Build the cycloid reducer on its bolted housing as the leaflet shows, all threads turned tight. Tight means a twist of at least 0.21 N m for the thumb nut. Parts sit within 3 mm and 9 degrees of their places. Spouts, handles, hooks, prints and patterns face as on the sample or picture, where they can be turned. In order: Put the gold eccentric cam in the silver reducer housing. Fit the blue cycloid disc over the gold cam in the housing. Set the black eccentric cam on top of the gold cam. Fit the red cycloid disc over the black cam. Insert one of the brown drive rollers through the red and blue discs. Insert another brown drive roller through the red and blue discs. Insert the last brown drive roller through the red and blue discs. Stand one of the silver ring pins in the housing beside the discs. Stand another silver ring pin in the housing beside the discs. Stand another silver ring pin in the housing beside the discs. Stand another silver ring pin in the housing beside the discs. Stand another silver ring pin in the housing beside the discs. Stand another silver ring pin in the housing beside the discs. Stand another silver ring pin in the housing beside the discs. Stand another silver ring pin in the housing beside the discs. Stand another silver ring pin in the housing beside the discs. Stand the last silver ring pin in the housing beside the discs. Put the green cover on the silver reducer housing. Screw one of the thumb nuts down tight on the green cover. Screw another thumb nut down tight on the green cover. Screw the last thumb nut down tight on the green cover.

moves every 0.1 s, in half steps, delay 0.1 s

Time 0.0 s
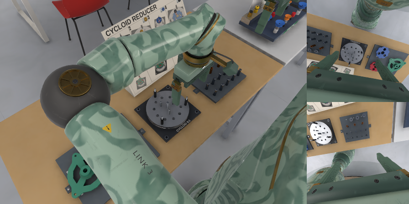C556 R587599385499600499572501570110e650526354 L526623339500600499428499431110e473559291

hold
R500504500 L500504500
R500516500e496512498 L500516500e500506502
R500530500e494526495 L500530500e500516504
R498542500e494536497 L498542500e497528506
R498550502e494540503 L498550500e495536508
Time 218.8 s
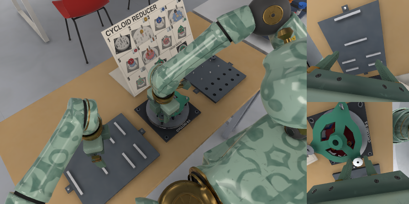C556 R506667343500600499563499423035e565572355 L456662312500600500482500598110e437611242

R500500500500482500500
R500500498500460500500e505524531
R502498498500430500500
R502498502500404500500
R500500500500392500500
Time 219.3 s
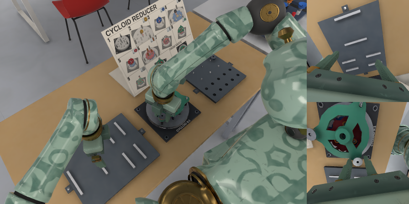C556 R507667343500600499589499454035e567576361 L456662312500600500482500598110e437610242

R500500498500392500500
R500500498500392500500
R500500500500392500500
R502500500500392500500
R502498500500392502500
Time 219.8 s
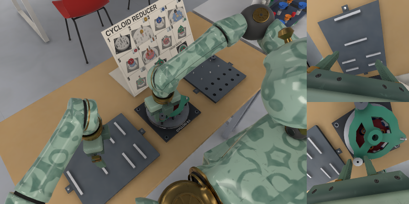C556 R506667343501600499584500554035e569588371 L456662312500600500482500598110e437610242

R500500498500392500500
R500500500500392500500
R500500498500392500500
R502500498500392500500
R502500500500392500500
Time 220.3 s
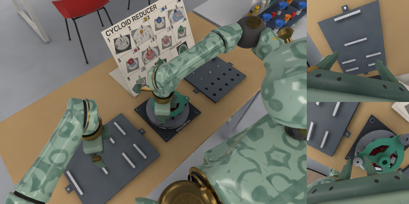C556 R506667343500600499495501600035e570600376 L456662312500600500482500598110e437610242

R500500500500390500500
R500498498500390500500
R500498498500392502500
R502500500500392502500
R502500500500392500500
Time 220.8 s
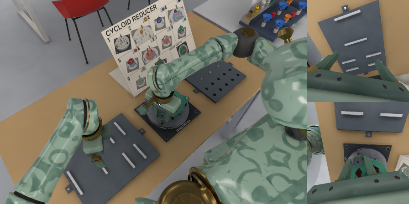C556 R506667343500600499411501546035e570611377 L456662312500600500482500598110e437610242

R500498498500392500500
R500498498500392502500
R500500500500392502500
R502500500502390500500
R502500498502390500500
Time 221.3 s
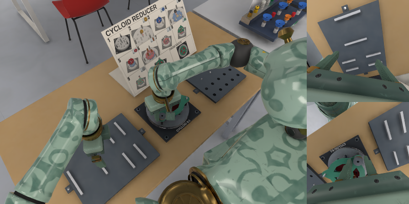C556 R506667343500600499416500446035e570621377 L456662312500600500482500598110e437610242

R500500498500392500500e497542490
R500500498500392500500
R500500498500396500486
R500498498500420500500
R502498500500454500500e502502500
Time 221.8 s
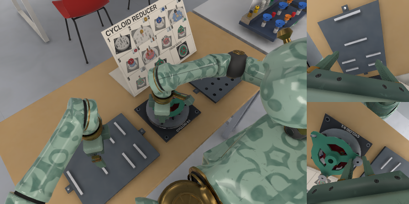C556 R506667343501600500500500400026e569631374 L456662312500600500482500598110e437611242

R502498498500512500500
R500498498500566500500
R500498498500596500495
R500498500500608500500
R500498500500610500500e505464510
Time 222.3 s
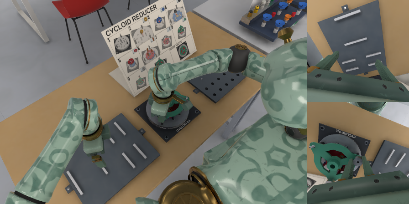C556 R506667343501600499460500408025e570626375 L456662312500600500482500598110e437611242

R502498500500610500500
R502498500500608500500
R502498500500608500500
R502498500500610498500e500470502
R502498500500610498500
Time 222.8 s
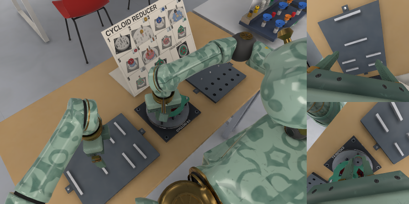C556 R506667343500600499401500489025e571615377 L456662312500600500482500598110e437611242

R502498500500608498500
R502498500500608498500
R502498500500608498500
R502498500500608498500
R502498500500610498500
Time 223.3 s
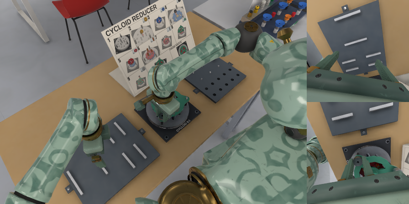C556 R506667343500600499441501580025e570605377 L456662312500600500482500598110e437611242

R502498500500610498500
R502498500500608498500
R502498500500608498500
R502498500500610498500
R502498498500610500500
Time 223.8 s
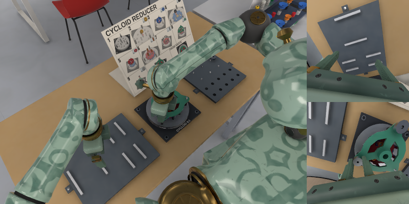C556 R506667343500600499540500592025e569593373 L456662312500600500482500598110e437611242

R502498498500608500500
R502498498500608498500
R502498498500608498500e497482488
R502498498500608500500e497490492
R502498498500608500500
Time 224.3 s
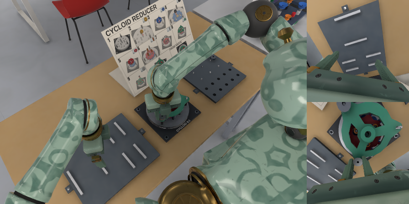C556 R506667343500600499599500511025e568583368 L456662312500600500482500598110e437610242

R502498498500608500500
R502498498500602500500
R500498498500588498510e490462457
R500496498500558498500e488466457
R500496500500526500500e493476469
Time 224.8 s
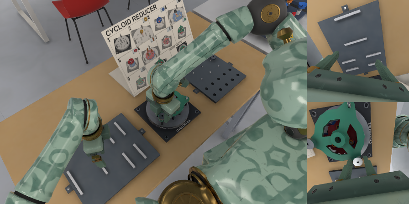C556 R506667343501600499569499427035e566575359 L456662312500600500482500598110e437611242

R502498500500508500500
R502500500
hold
hold
hold
hold
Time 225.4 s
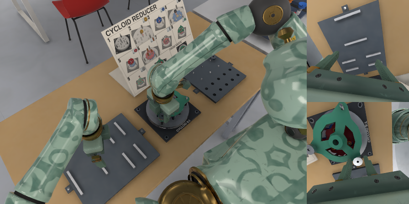C556 R506667343501600499563499423035e565572355 L456662312500600500482500598110e437610242

R500500500500484500500
R500500500500462502500e509522533
R500500500500430502500
R502500500500404500500
R502500498500394500500
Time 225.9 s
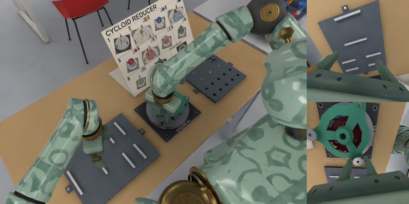C556 R506667343500600499589499454035e567576361 L456662312500600500482500598110e437610242

R500498498500392500500
R500500500500392500500
R500500500500392502500
R502500500500392502500
R502500500500392500500
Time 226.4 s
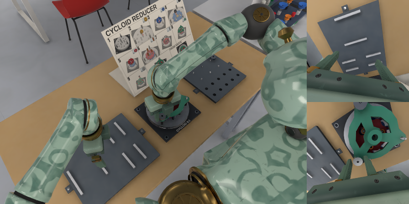C556 R506667343500600499585501553035e569587371 L456662312500600500482500598110e437610242

R500500498500392500500
R500500498500392500500
R502500500502392500500
R502500500502392500500
R500500498500392500500
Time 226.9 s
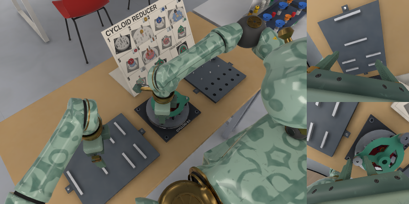C556 R506667343500600500497500600035e570599376 L456662312500600500482500598110e437610242

R500500498500390500500
R502500500500390500500
R502500500500392500500
R500500498500392500500
R500500498500392500500
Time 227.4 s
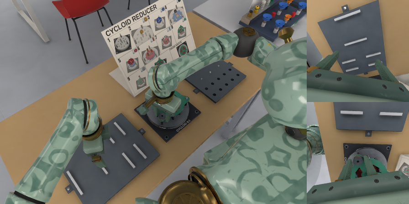C556 R507667343501600499412501547035e571611377 L456662312500600500482500598110e437610242

R500500498500392502500
R500500500500392502500
R502500500500390500500
R502500498500390500500
R500500498500392500500
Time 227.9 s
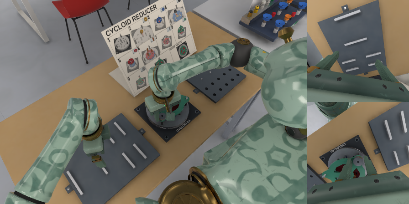C556 R506667343501600499415500447035e570621377 L456662312500600500482500598110e437610242

R500500498500392500500e495542488
R502498500500392502500
R502498500500396502486
R500500498500420500500
R500500498502456500500e498502498
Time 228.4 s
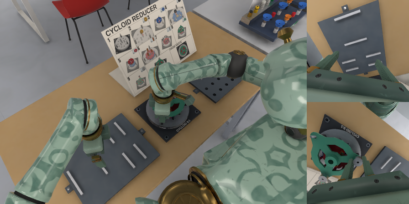C556 R507667343500600499499499400026e570631374 L456662312500600500482500598110e437610242

R500500498500514500500
R500500498500566500494
R500500500500594500500
R500500500500604500500
R500500500500608498500
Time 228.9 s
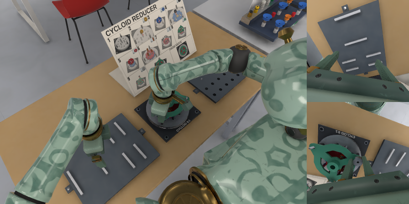C556 R506667343500600499459499409026e570627375 L456662312500600500482500598110e437611242

R500500500500610498500e501462506
R500500500502610498500
R500500500502608498500
R502500502500608500500e500470504
R502500502500608500500
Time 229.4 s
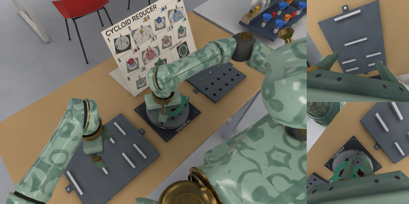C556 R506667343500600499400500490026e570615377 L456662312500600500482500598110e437610242

R502500502500608498500
R502500500500608498500
R502498500500610500500
R502498500500610498500e499462494
R502498500500608498500
